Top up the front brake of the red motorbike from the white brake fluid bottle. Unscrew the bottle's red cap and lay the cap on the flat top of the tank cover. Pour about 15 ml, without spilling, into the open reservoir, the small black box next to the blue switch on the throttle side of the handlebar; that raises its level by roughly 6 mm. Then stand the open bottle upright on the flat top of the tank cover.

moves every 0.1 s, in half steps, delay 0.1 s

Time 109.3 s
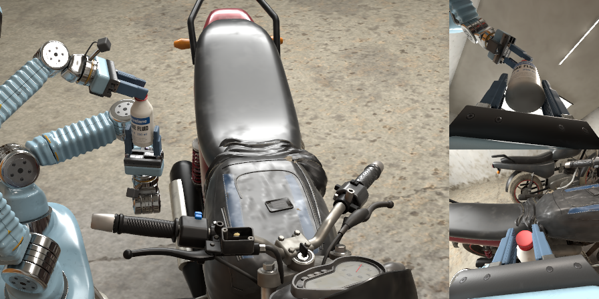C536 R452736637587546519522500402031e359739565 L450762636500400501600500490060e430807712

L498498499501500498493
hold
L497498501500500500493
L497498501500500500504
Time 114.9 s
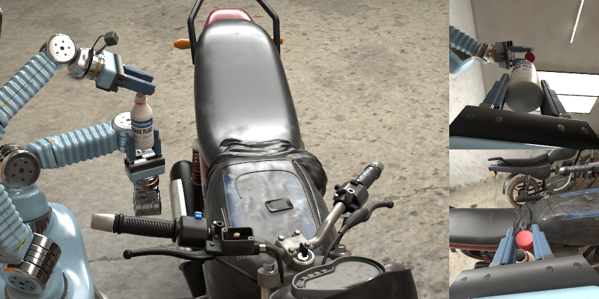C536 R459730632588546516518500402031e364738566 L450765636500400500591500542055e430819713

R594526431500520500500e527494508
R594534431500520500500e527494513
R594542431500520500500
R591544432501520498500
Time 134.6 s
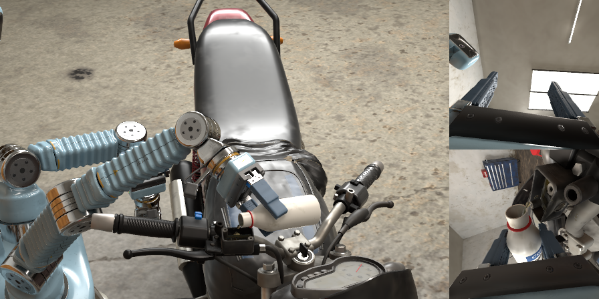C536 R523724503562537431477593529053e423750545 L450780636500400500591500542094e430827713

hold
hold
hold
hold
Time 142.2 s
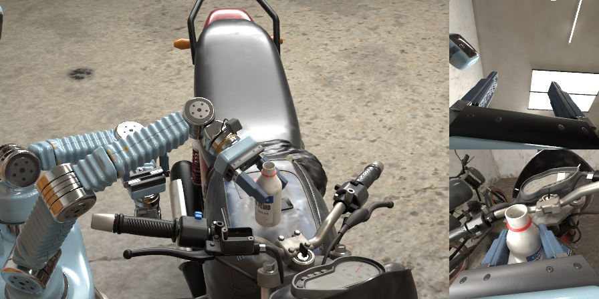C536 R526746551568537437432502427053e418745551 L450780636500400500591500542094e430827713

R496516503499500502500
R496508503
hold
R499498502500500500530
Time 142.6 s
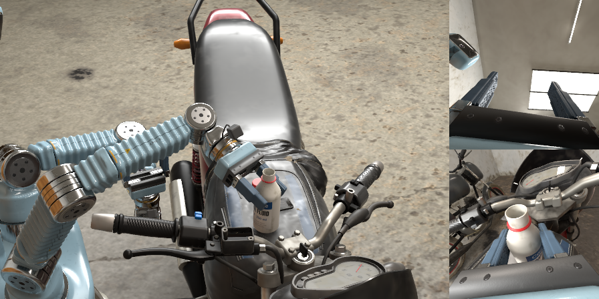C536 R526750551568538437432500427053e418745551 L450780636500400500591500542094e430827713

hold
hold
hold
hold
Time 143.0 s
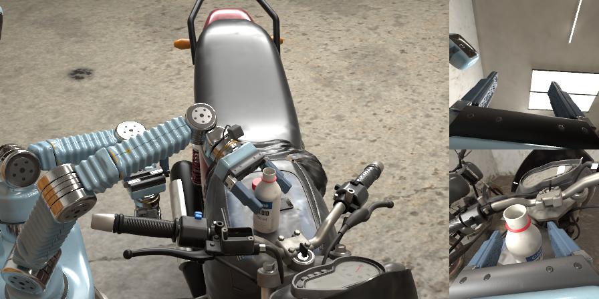C536 R526750551567538437432500427083e418746551 L450780636500400500591500542094e430827713

hold
R490494507500500500506
R483492512500500500511
R473488525
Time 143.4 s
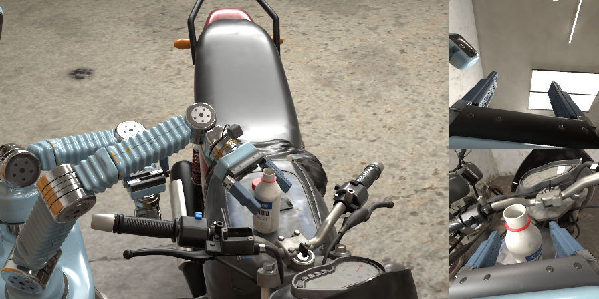C536 R525750552567538437432500427094e418745551 L450780636500400500591500542094e430827713

R464486534
R453478544
R443468551
R439458555
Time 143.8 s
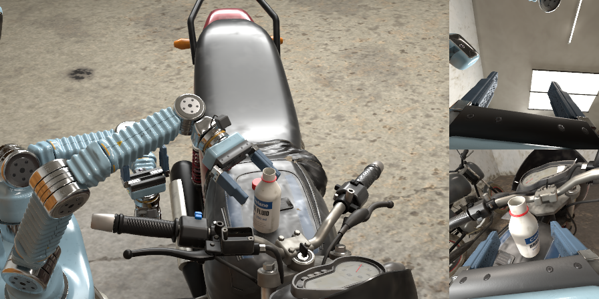C536 R517746560568538437432500427094e413743553 L450780636500400500591500542094e430827713

R438452557
R445452552
R451456543
R463464531
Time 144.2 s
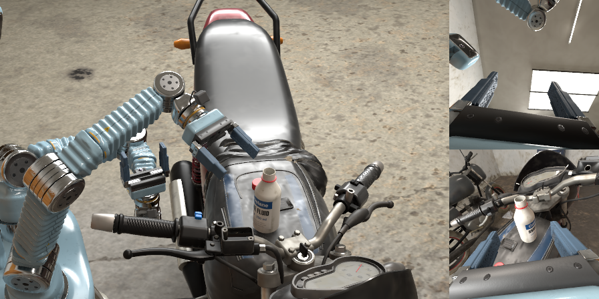C536 R506738570568538437432500427094e411742555 L450780636500400500591500542094e430827713

R475476521e514504504
R488486512
hold
hold
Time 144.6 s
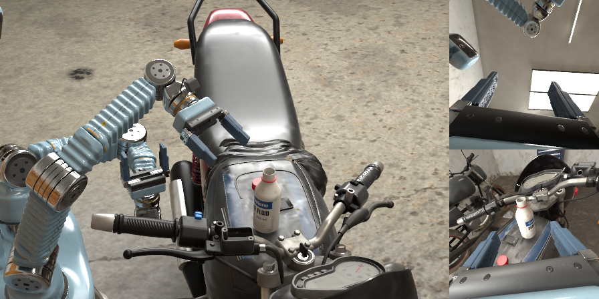C536 R503735573568538437432500427094e412742556 L450780636500400500591500542094e430827713

hold
hold
hold
hold
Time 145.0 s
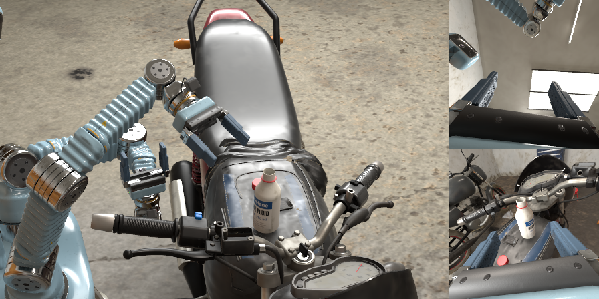C536 R503735573567538437432500427094e413742556 L450780636500400500591500542094e430827713

hold
hold
hold
hold
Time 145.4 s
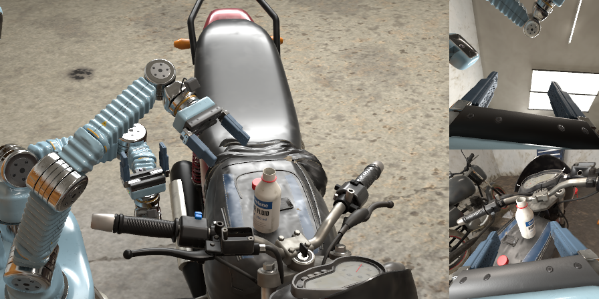C536 R503735573567538437432500427094e413742556 L450780636500400500591500542094e430827713

hold
hold
hold
hold
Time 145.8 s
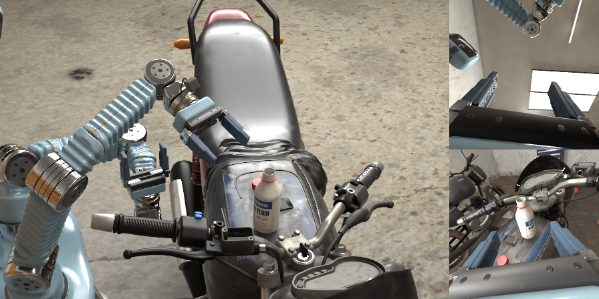C536 R503735573567538437432500427094e413742556 L450780636500400500591500542094e430827713

hold
hold
hold
hold
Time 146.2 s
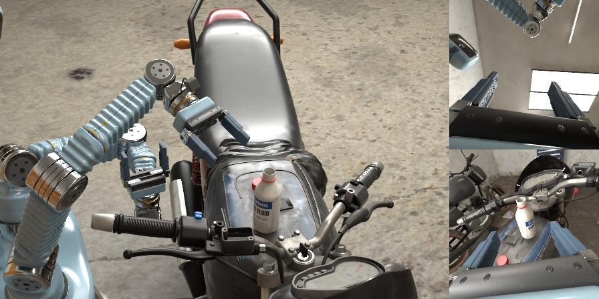C536 R503735573567538437432500427094e413742556 L450780636500400500591500542094e430827713

hold
hold
hold
hold
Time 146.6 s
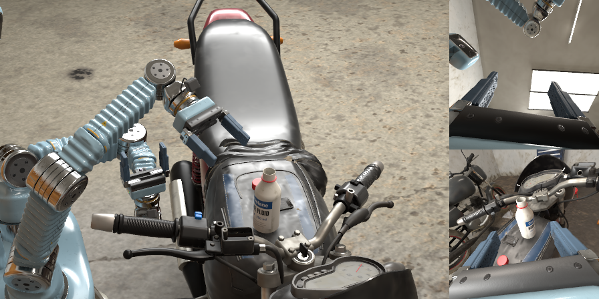C536 R503735573567538437432500427094e413742556 L450780636500400500591500542094e430827713

done
